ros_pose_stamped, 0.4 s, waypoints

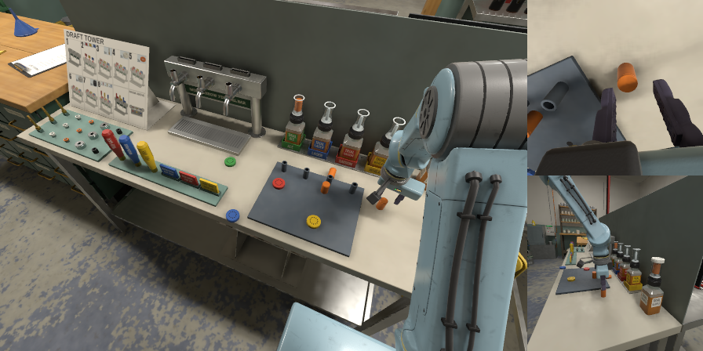R 542 78 882, 9 -1 -100, -17 -99 0, 38. Base. Camera 10 216 1472, 59 26 -77, 41 -91 0
pose: {position: {x: 0.5417, y: 0.0777, z: 0.8818}, orientation: {x: 0.995, y: -0.084, z: 0.048, w: 0.003}}
gripper: {position: 0.0377}
base: {forward: 0.0000, left: 0.0000, turn_left: 0.000}

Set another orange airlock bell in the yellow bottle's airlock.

pose: {position: {x: 0.5439, y: 0.0768, z: 0.8629}, orientation: {x: 0.995, y: -0.084, z: 0.049, w: 0.003}}
base: {forward: 0.0000, left: 0.0001, turn_left: 0.000}
